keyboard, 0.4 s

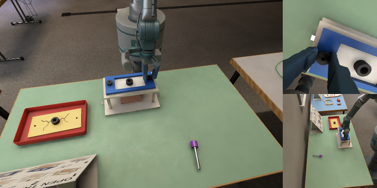R 30 538 553, 0 100 0, -97 0 -25, 28. Base. Camera 695, 1 77 64, 100 -1 0

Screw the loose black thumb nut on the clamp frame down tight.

> d3 f1 s10 q37 z15
